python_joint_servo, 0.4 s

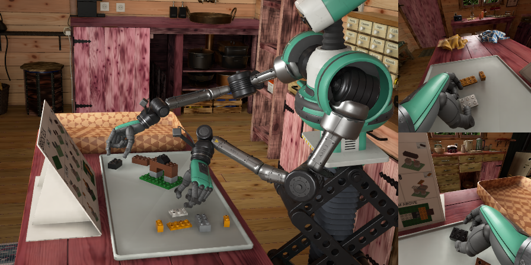R joints 59 40 -63 67 52 -31 66, 698 -209 54, 23 55 -80, 92 -39 0, 29, tips 15 16 125, 15 77 126, 7 43 74, -10 40 66, -21 39 59. L joints 22 -2 -33 94 -42 -115 134, 487 152 38, 49 16 -86, 32 -95 0, 27, tips 17 -18 106, 16 -76 108, 7 -43 74, -10 -40 66, -22 -39 59. Torso joints 246. Base. Camera 556 1507 711, -8 -95 -32, -100 7 4
right.servo_j([1.038, 0.694, -1.093, 1.177, 0.910, -0.544, 1.148])
right.gripper.move(0.029)
right.move_thumb(0.015, 0.016, 0.125)
right.move_index(0.015, 0.077, 0.126)
right.move_middle(0.007, 0.043, 0.074)
right.move_ring(-0.010, 0.040, 0.066)
right.move_little(-0.021, 0.039, 0.059)
left.servo_j([0.385, -0.030, -0.571, 1.638, -0.740, -2.009, 2.347])
left.gripper.move(0.027)
left.move_thumb(0.017, -0.018, 0.106)
left.move_index(0.016, -0.076, 0.108)
left.move_middle(0.007, -0.043, 0.074)
left.move_ring(-0.010, -0.040, 0.066)
left.move_little(-0.022, -0.039, 0.059)
torso.move(0.246)
base.move(0.000, 0.000, 0.000)

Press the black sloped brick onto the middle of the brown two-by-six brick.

right.servo_j([1.038, 0.693, -1.093, 1.176, 0.911, -0.544, 1.148])
right.move_thumb(0.015, 0.016, 0.124)
right.move_ring(-0.010, 0.041, 0.065)
right.move_little(-0.021, 0.039, 0.060)
left.servo_j([0.398, -0.029, -0.570, 1.588, -0.725, -1.966, 2.375])
left.move_thumb(0.016, -0.018, 0.107)
left.move_index(0.016, -0.077, 0.108)
left.move_middle(0.007, -0.043, 0.073)
left.move_ring(-0.010, -0.041, 0.066)
left.move_little(-0.021, -0.039, 0.059)
